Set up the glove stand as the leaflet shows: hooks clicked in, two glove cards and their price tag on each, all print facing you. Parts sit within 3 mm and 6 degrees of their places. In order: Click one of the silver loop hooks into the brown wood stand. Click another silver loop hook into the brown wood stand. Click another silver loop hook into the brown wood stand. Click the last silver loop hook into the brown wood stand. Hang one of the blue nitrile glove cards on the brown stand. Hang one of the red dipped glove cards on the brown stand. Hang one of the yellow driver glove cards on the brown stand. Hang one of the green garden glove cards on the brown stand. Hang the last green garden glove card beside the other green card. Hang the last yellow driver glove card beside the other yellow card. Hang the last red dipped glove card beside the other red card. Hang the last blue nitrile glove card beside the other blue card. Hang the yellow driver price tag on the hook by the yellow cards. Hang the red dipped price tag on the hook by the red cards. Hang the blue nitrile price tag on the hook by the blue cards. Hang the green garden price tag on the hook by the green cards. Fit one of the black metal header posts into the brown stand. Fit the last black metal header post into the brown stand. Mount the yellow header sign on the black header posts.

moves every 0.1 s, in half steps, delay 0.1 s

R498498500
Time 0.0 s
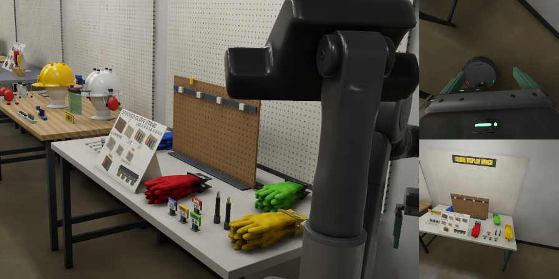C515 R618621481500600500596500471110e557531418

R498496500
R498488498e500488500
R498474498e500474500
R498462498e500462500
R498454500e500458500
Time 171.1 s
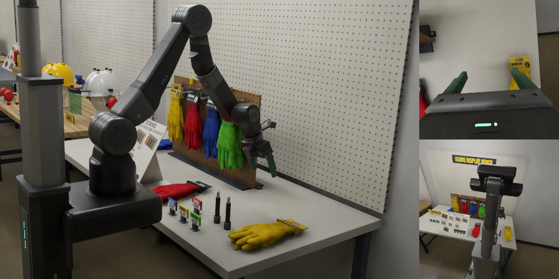C515 R554641658533593515556493417103e483508638

R555552424490500510500
R554552425492500511500
R551556428496500512500
R549558434498500513500
R541556446500498510500
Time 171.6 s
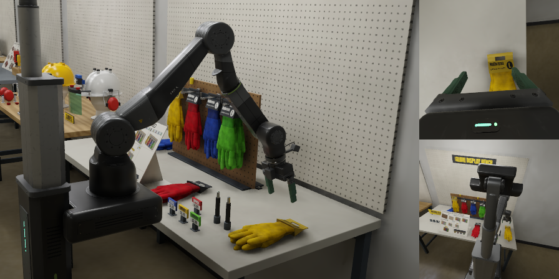C515 R568656638523597509556495417103e502520632

R531552458502498507500
R515544476504498505500
R504532491
R500516497503500500500
hold
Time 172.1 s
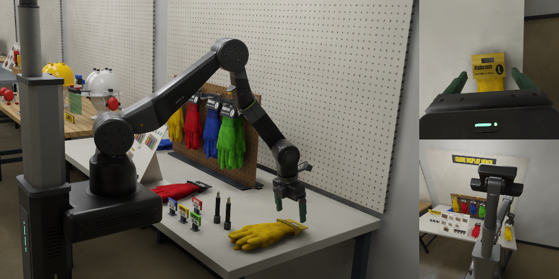C515 R574668631517598512558500418103e513532626

R499498502500500500500
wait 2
R498498499
hold
R497498500
R496498502
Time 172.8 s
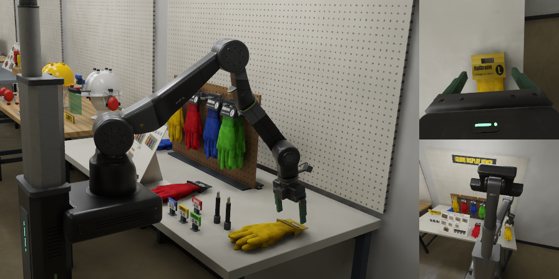C515 R574668631517598512558500418103e514533626

hold
hold
hold
R497514500
R497532500498500499500
R497542500
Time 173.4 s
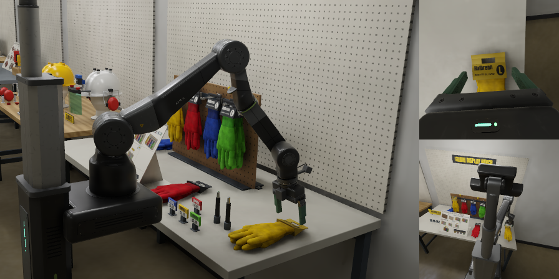C515 R574671631517598512558500418103e514533626

R497542500
R497536500
R497530500
R498516499
hold
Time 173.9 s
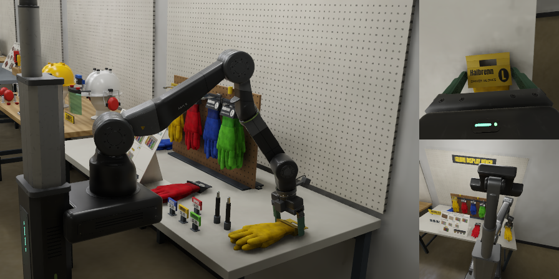C515 R574681631517598511558499418103e519541628

hold
R497498500500500500497
hold
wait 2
R499498502500500500497
hold
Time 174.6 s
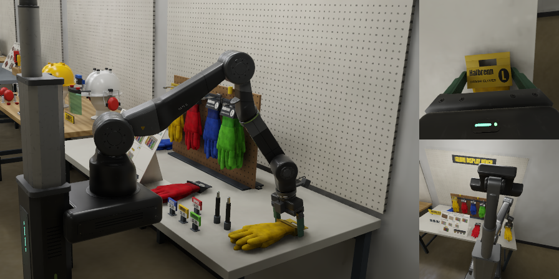C515 R574681631517598511558499418100e519542628

R498498499501500498497
R498498499
R497498500500500500497
hold
R497494500500500500497
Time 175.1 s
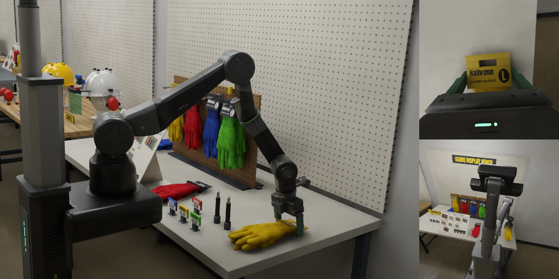C515 R574681631517598512558500418093e519542628

R498478499
R498458499499500502497
R497438500500498503500
R494424501500498503497
R496416499501500506500
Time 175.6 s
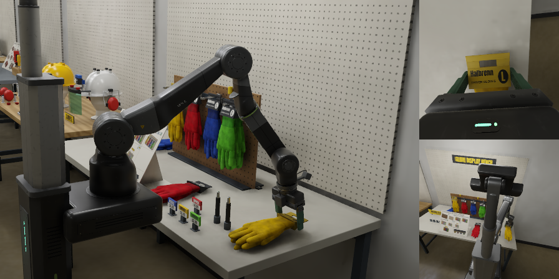C515 R574673631516598512558500419089e516536627

R496416499501500506497
R496420499502500504500
R496424499502500504497
R496424499502498504500
R494426501504498505497
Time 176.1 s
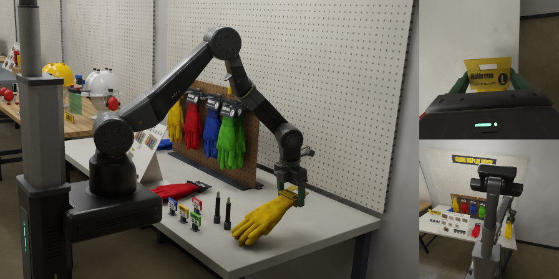C515 R573652631512598513558504419085e506522623

R493432500504500505500
R492436497506500502497
R492438497509500492500
R494442495512500481497
R495452496512500474500
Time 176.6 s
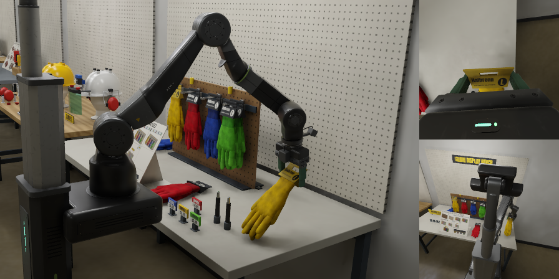C515 R572634630512598518559508419081e497512619

R497458498511502468497
R495450496511504466500
R495436494511506468497
R495426496511504478500
R497426498508500489497
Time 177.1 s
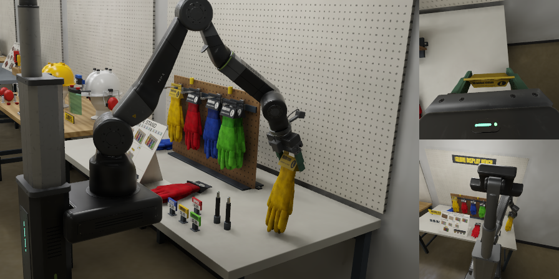C515 R571621629539588527558499418077e484501614

R497438500506498495500
R499456502
R499478502501500498497
R497492500501500498500
hold
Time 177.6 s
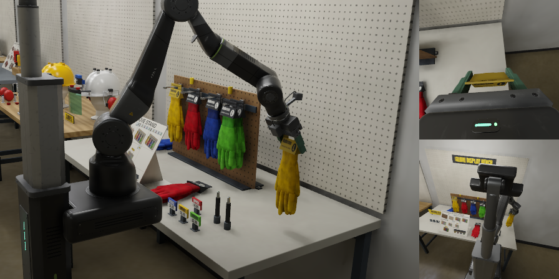C515 R571607629544584531558500418075e475496611

R497498500500500500497
hold
hold
R497498500500500500497
hold
B500502500
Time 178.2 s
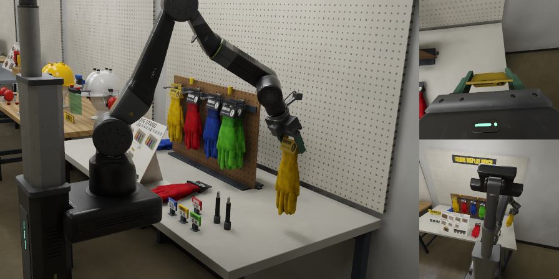C515 R571607629544584531558500418072e475496611

R497498498500500500497 B500510500
B500521500
B500532500
R494496505501500498497 B500542500
B500551500
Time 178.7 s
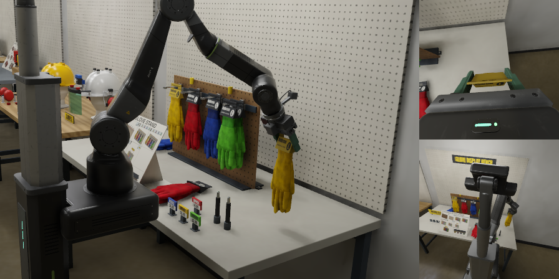C515 R567607635544584532558500418070e470496618

B500557500
R497498500498500499497 B499562500
R498498499 B499566500
R497498500500500500500 B500569500
B500568500
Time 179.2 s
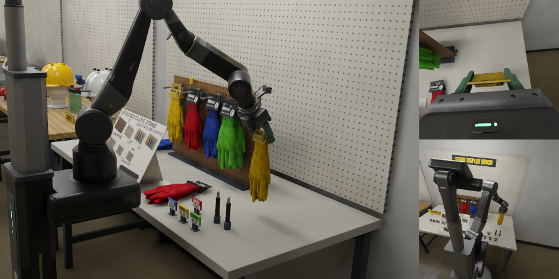C515 R549607661545584531558500418067e452496643

R498498499500500500497 B500566500
B500562500
B500556499
B500549500
B500540500
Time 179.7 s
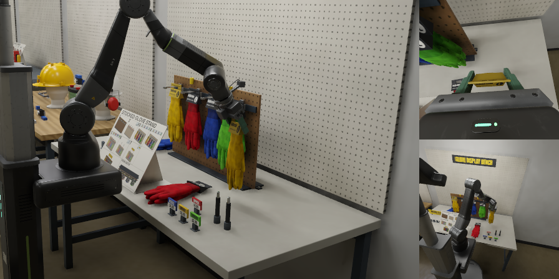C515 R529607689545584531558500418066e432496670

R498498499500500500497 B500530500
B499519500
B499509500
hold
hold
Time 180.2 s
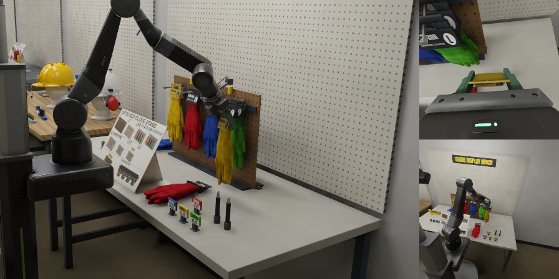C515 R520607700545584531558500418065e424496682

hold
R497498500500500500497
hold
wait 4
R485496516
R472496537
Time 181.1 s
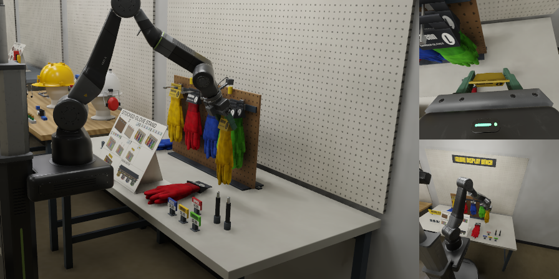C515 R520607700545584531558500418063e424496682

R457494560497500500500
R447494578
R440492587
R437492591
R436492592504498501500
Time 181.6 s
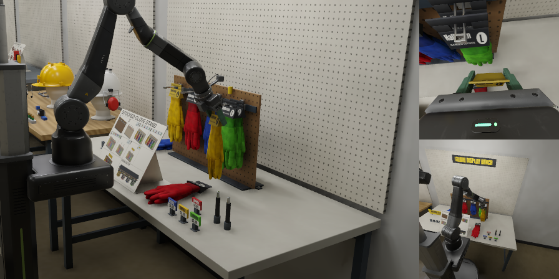C515 R510607717544585530558499418063e416494688

R435494594506496502500
R436494592505496504500
R436494592502496504500
R436494592502494507500
R436492592502494507500
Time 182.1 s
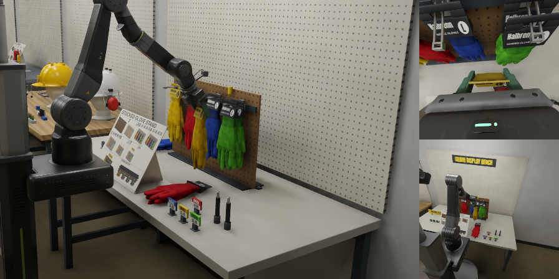C515 R494605742542585533559502420063e408492696

R436492592501496506500
R436494592501498506500
R437496591500498507500
R436496589498498506500
R436494589496498502500
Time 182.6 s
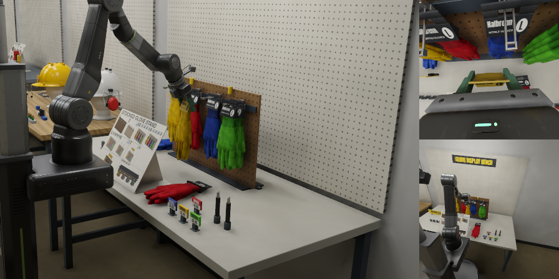C515 R478604767536587535562506421063e402493704

R439494589496500502500
R439494589497502500500
R439492589497502498500
R439492589495502496500
R441492589496502495500
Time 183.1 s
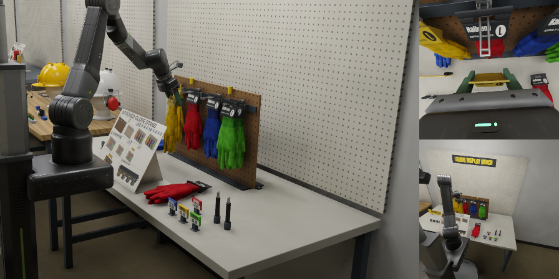C515 R462603792535588530561503421063e397496715

R441494589499502494500
R441494586500502493500
R447492578500502493500
R457492565502500494500
R468494546502500497500
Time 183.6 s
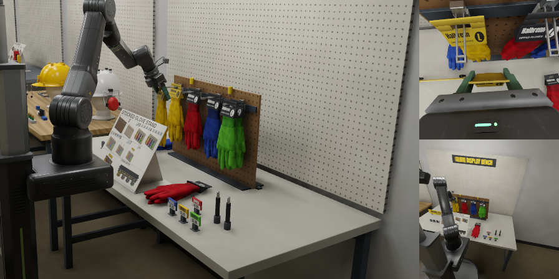C515 R447602816541587527559497419063e391502729

R477496530501500498500
R489496514501500498500
hold
hold
hold
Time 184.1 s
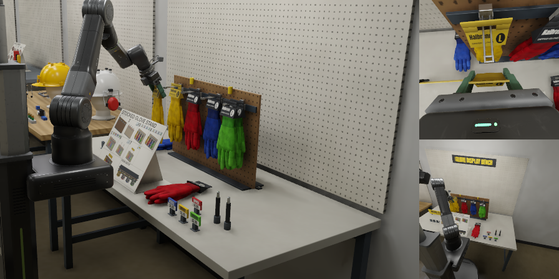C515 R442601824543586528559497419063e389505734

hold
hold
R501498496
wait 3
R512496507
R527496518500498503500
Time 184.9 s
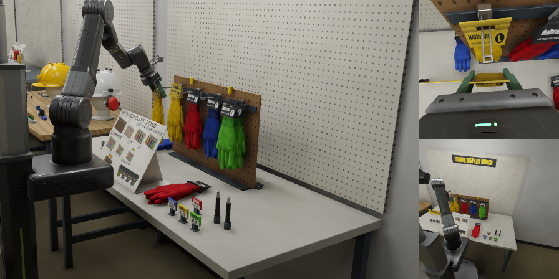C515 R443601824543586528559497419063e389505734

R540498527
R544498528
R541498526
R533496522
R520498513
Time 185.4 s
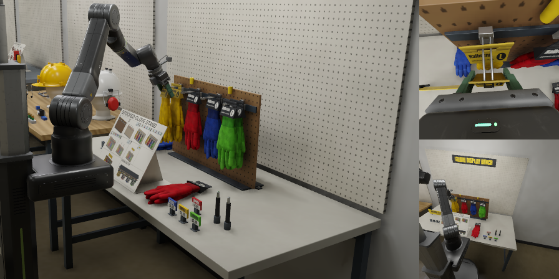C515 R452601831541587528559498420063e394510739

hold
hold
hold
hold
R498500499500500500496
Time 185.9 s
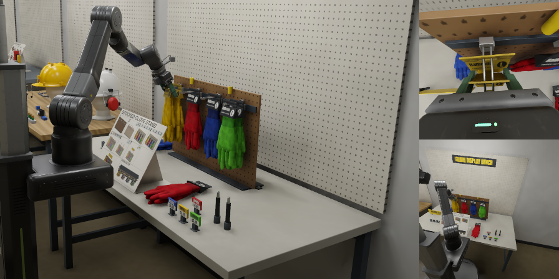C515 R455601833542586528559498420063e395511741

R498502499500500500539
hold
hold
hold
hold
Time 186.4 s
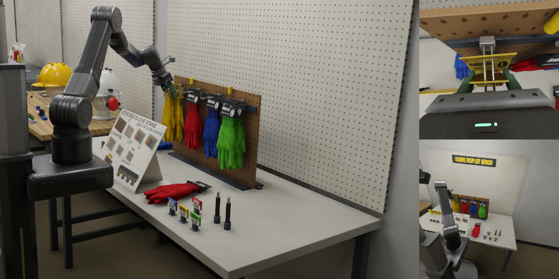C515 R455602833542586528559498420070e395512741

hold
hold
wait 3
R484492485
R466486472
R446478455
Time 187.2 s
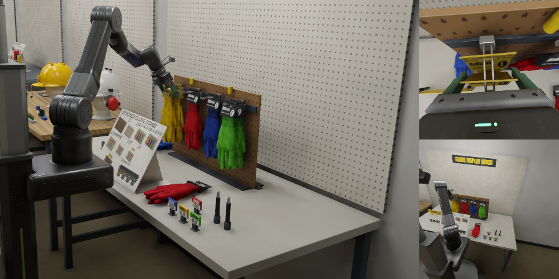C515 R454602832542586528559498420102e395511740

R439478442
R456494422496500505500
R483514405493500510500
R514530398492498511500
R533538402490498513500
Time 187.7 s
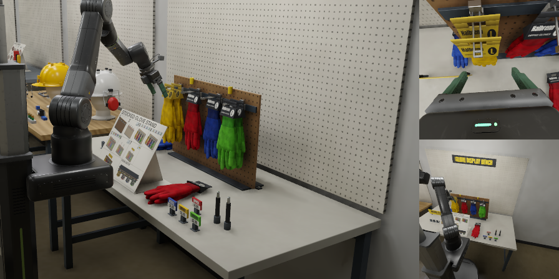C515 R442600815539588526560498420102e389501727

R545544406490498513500
R547546410489498512500
R550546410489500512500
R550546410490500513500
R550546410490498513500
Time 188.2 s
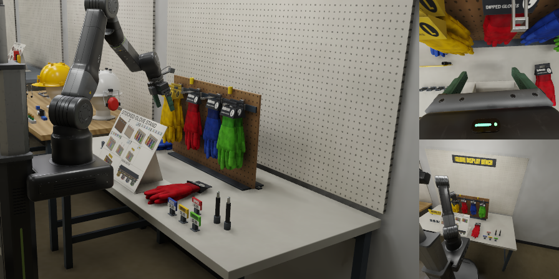C515 R453612791528594519561498421102e396498721

R549544411489498512500
R550544413489498512500
R549546411490500513500
R549546411490500513500
R549544411489498512500
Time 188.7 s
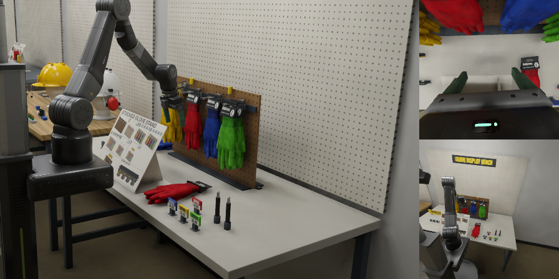C515 R466624767516598512563499422102e408500718

R550544410489498512500
R549546411490498513500
R550546413490498513500
R549546414489500512500
R547552417490500510500
